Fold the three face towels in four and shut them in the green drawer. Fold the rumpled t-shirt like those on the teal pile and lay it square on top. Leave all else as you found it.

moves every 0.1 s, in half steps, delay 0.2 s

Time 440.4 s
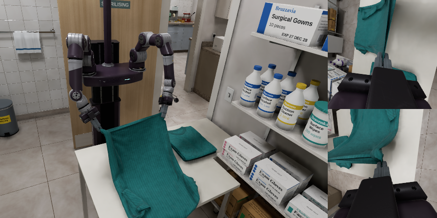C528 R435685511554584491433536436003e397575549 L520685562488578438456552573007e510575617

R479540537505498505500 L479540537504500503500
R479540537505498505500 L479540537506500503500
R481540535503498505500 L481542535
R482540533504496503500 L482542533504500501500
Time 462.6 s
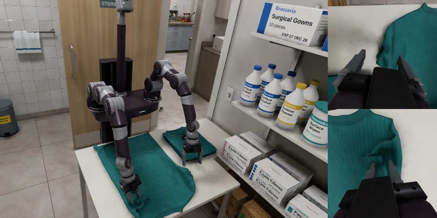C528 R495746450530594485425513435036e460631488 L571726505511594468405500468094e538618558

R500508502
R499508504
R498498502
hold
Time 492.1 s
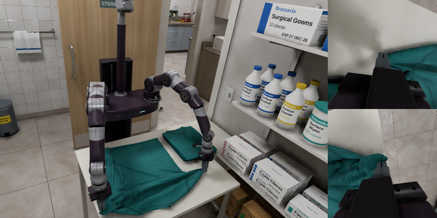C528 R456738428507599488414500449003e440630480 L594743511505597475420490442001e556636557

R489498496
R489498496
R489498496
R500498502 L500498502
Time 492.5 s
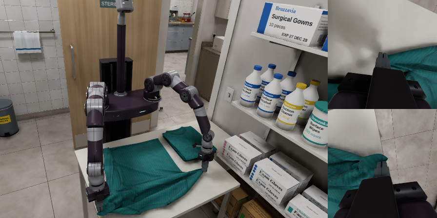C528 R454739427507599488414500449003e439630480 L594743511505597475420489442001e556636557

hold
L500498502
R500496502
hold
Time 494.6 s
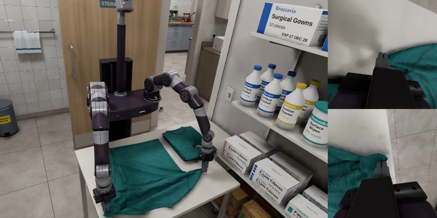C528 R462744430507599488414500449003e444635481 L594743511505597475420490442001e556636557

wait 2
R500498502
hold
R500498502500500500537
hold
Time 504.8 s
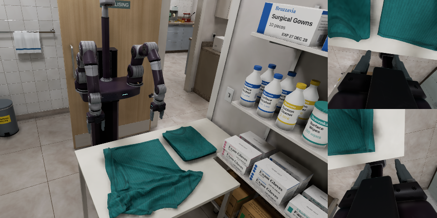C528 R422706537498600504414500449070e408587564 L512706589497600504413499450054e490593621

R520546522498500500500 L510556500496506497500
R520546524 L508554501496506497500
R522544522 L508552500496506499500
R522544522 L508554500498506500500
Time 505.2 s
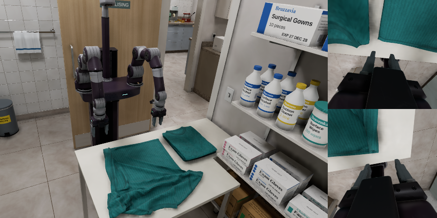C528 R427717542497600504414500449070e416596561 L515720589498600502411500455040e496603615

R520546524 L510556500498506498500
R520546522 L510554500496506497500
R520544522 L508552500496506497500
R515534519 L506542501
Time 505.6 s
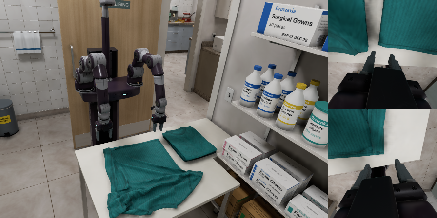C528 R432728547498600504414500449070e423604559 L517733588499600501409500459040e500613611

R510522514 L504528503498502500500
R505510507 L502512502
hold
hold
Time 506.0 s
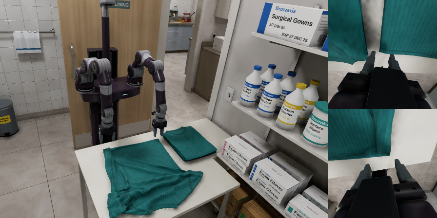C528 R436735550498600504414500449070e427609559 L518741588499600500408499461040e502619610

R498498502498500500500 L498498500
hold
R500502500500500500460 L498500502
R500506498500500500460 L500502502
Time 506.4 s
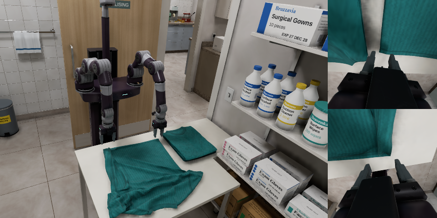C528 R436735550498600503414500449070e427609559 L518741588499600500408499461040e502619610

R503510496500500500479 L500506502
R503514494 L500510500
R505518495 L498512502500500498500
R505518495498500498500 L498512502
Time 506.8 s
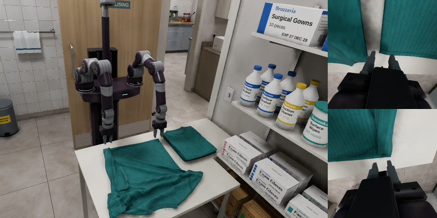C528 R436736550498600503414500449028e428611559 L519742588500600500408500461040e503620610

R505518495 L500512502
R505518495 L500512502
R505516495 L500510502
R503510496 L498506502
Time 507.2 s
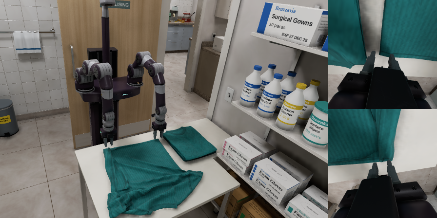C528 R438741548499600503414500449028e429616557 L519745588500600500408500461040e503623609

R500506498 L498504502
hold
hold
hold
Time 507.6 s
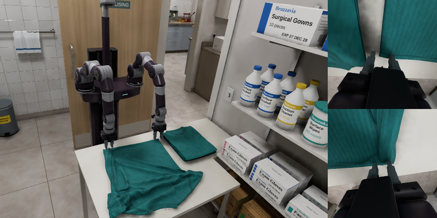C528 R438743547499600503414500449028e430618556 L519747588500600500408500461040e503625608

hold
hold
L498498500
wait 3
L500500502
L500504502500502500500
L500508502
L498510502
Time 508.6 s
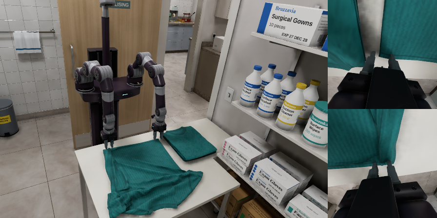C528 R438743547499600503414500449028e430618556 L519748588500600500408500461040e503625608

L498510502
L498510502
L500508502
L498498502
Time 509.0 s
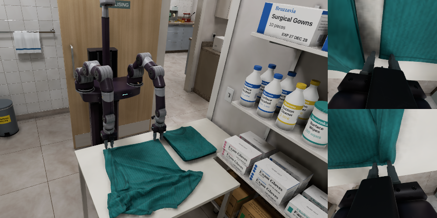C528 R438743547499600503414500449028e430618556 L518750588500600500407500462040e504627608

hold
hold
hold
hold
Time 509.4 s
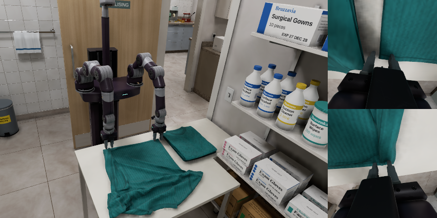C528 R438743547499600503414500449028e430618556 L518750588500600500407500462040e504627608

hold
L500500500500500500460
hold
hold
hold
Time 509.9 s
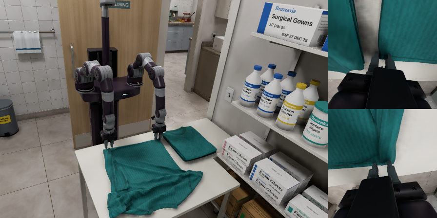C528 R438743547499600503414500449028e430618556 L518750588500600500407500462002e504627608

hold
L500502502
hold
hold
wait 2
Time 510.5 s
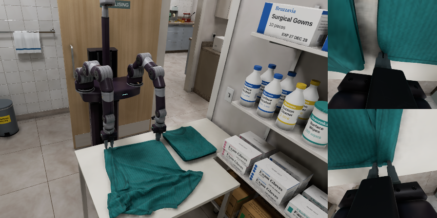C528 R438743547499600503414500449028e430618556 L519750588500600500407500462002e504627608

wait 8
R500502502
R500506502
R500510502
R500512500
R500512500
R498512502
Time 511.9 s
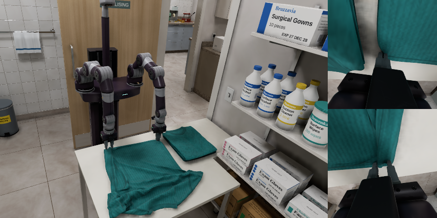C528 R438745547499600503414500449028e430620556 L519750588500600500407500462002e504627608

R498510502
R500506502
R500502500
hold
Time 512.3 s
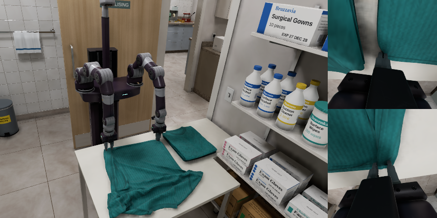C528 R438748547499600503414500449028e431622555 L519750588500600500407500462002e504627608

hold
hold
R500498502502500500490
R500500502502500500490
R498500502500500500490
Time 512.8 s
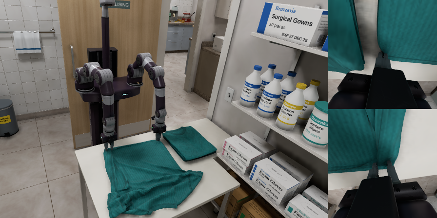C528 R438748547499600503414500449028e431622555 L519750588500600500407500462002e504627608

R498498502498500500491
R500498502500500500491
R500498502500500500495
hold
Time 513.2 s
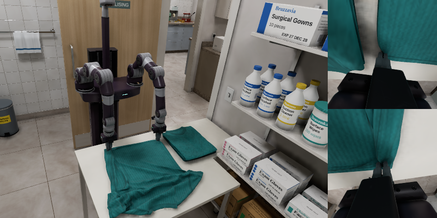C528 R438748547499600503414500449008e431622555 L519750588500600500407500462002e504627608

hold
R500500500
hold
hold
hold
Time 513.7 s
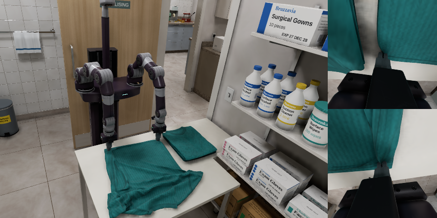C528 R438748547499600503414500449002e431622555 L519750588500600500407500462002e504627608

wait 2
R496494501 L497496504
R490488498502500502500 L497492504
R487482495 L497488504
R485478495 L497482504
R482476497502500500500 L497480504
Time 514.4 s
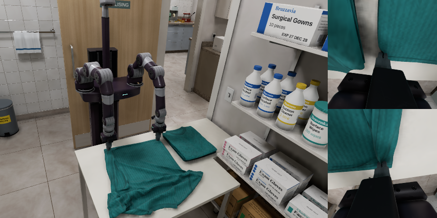C528 R437747547498600504414500449002e429620555 L518749589500600500407500462002e504626608

R482476497 L497480506500498500500
R485478495502500502500 L497480506
R485478495502500502500 L497480504
R487482495 L497486504
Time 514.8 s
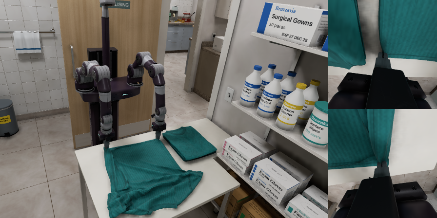C528 R434742546497600505414500449002e426616554 L518745589500600500408500462002e503622609

R490488498502500500500 L498490502
R496494501 L500494502
L500496502
hold
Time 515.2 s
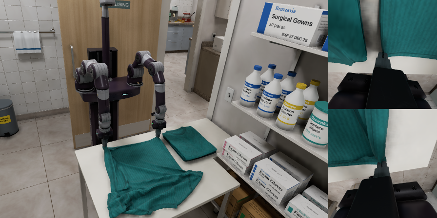C528 R432739545497600506414500449002e424613554 L518743590500600500408500461002e502620610

R498498502
hold
R496500501 L498498502
R490502500500500502500 L495498503502498498500
R484502497499500504500 L495498505
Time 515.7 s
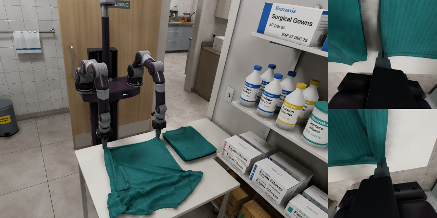C528 R432738544496600506414500449002e424613554 L518742590500600500408500461002e502620610

R476504496499500504500 L493498507502498500500
R471504494499500506500 L490498508504498503500
R469506494499498506500 L490498508
R471504492499500506500 L492498509504498501500
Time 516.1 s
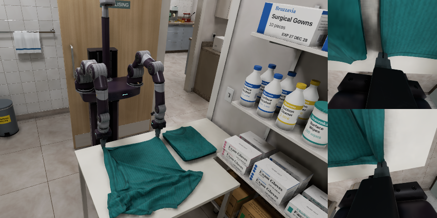C528 R428739544494600506414498449002e422614553 L517742591500600502408500460002e502620610

R471504494499500506500 L490496510504498501500
R474504497499500506500 L490496510504498501500
R476504499499500506500 L488498512504498501500
R475502503499500506500 L487500514506498503500
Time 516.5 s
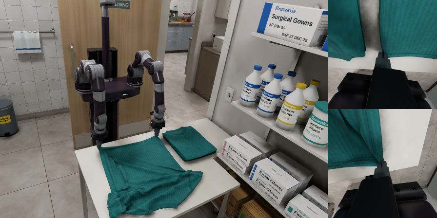C528 R422741542490599506414494449002e420615551 L515742592499600504409501459002e501619609

R476500508501500506500 L485500517506496503500
R477500512 L482498519504496503500
R477502516503500505500 L478498522504498501500
R476502520503500505500 L475500526506498501500
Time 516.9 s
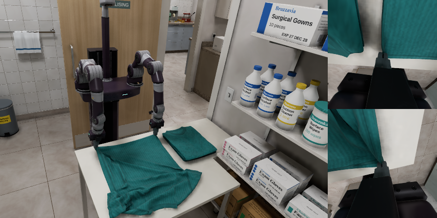C528 R416742543486599506414490449002e418616550 L512742595497600508410500457002e500619609

R473500523503500505500 L472500527506496503500
R473500525503500505500 L470498529506496503500
R472500527503502507500 L470500531506498503500
R474500528503502505500 L470500531506498503500
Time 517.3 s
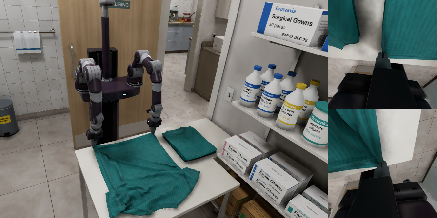C528 R412742546483598508415489449002e417617551 L507742600495599511410501456002e499618609

R474500530503500505500 L469500533506496503500
R472500527503500505500 L469500533506496503500
R472500527503500505500 L467500533
R475500526503500505500 L472498527504498501500
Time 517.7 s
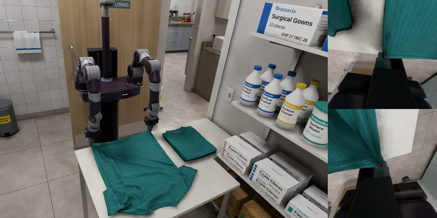C528 R406743552480597510415488449002e415617552 L501743606493599515411500454002e497618610

R480500519 L479498523504498501500
R488500512502500502500 L487500514504498503500
hold
R497498504
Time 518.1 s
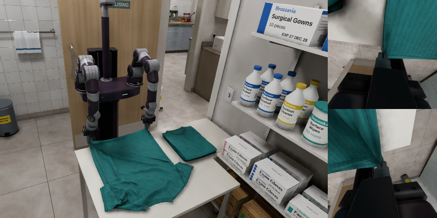C528 R401743557477597512415486449002e413618553 L495743613491598518412501452002e495618610

L500498502
hold
hold
hold
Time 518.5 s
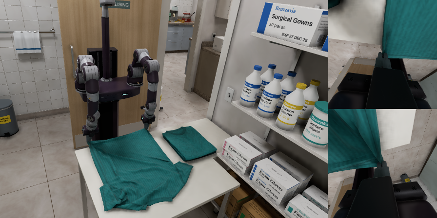C528 R401743558477596513415486449002e413618553 L494743613490598519412500452002e495618610

hold
R506492503503500496500 L494492497500498502500
R511486506508502491500 L487486493499496504500
R515480509512502488500 L482478488499496506500
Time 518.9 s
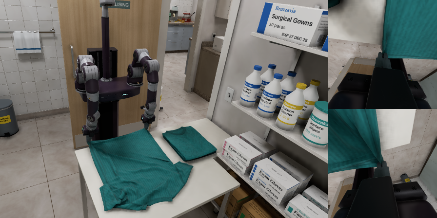C528 R401742558478597513415487449002e413617552 L494742613490598519412500452002e495617610

R519476510515500485500 L478474486499496508500
R520476512515500483500 L474474487498496510500
R521480516515502485500 L474478485498496510500
R525482519510500488500 L472482485499498508500
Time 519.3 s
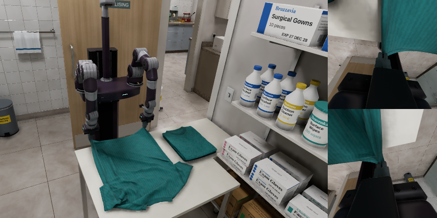C528 R405738559486597522414499449002e412614547 L490738610485597518414496450002e493614610

R529484518506500491500 L470484484497500507500
R531484520503500493500 L468486484495500507500
R533486520503500493500 L466488484495500507500
R533490520505500493500 L467490482497498507500
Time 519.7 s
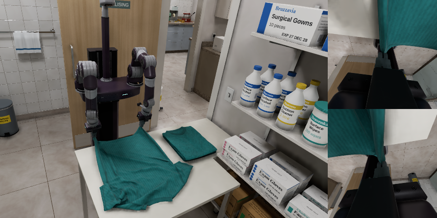C528 R411734563494596528414510450002e413610549 L483734606479597515414489449002e489611610

R533494520505500493500 L469494482497498507500
R531500520503500493500 L469500482497500507500
R531504520503500493500 L466504484497500507500
R531510520503502493500 L468510484495500505500
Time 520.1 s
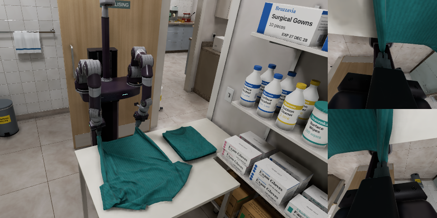C528 R419733567499595531415515450002e418609552 L476733601474596513415484450002e485611610

R529512520503500493500 L470514484495500505500
R529514518503500494500 L470514484497498506500
R527516517503500494500 L470516484497498506500
R525520517503500494500 L472520487497500506500
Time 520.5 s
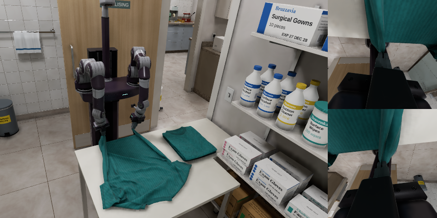C528 R425736571503594534416520450002e422613554 L469736598471595511416480450002e481614608

R523522517 L476520487497500506500
R521522516501500496500 L478522488
R520522514501500496500 L478524488495498503500
R516518511501500496500 L481520490
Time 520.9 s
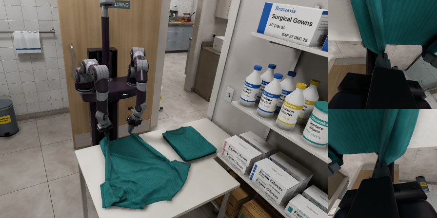C528 R431741575505593535416523451002e426618556 L464741594468594510416477450002e478620605

R511512508 L489512496498500502500
R505506505 L494504499
Re507504487
Re507500485
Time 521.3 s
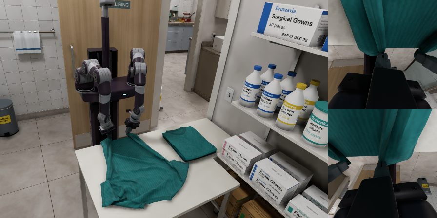C528 R433745576507593536417525451002e428621557 L461744593467594508417475450002e477623605

R500498502502500498500 L500498502500500502500
hold
hold
hold
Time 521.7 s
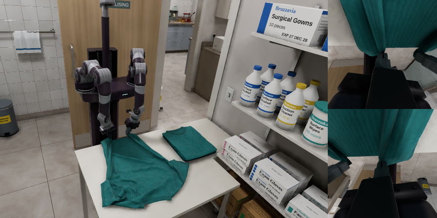C528 R434744576507593537417526451002e428622556 L461744593466594508417474451002e477623605

R500502502 L498502502
R501504504 L496506499
R503506505 L494508499
R503508505 L494508497
R503508505 L494506499
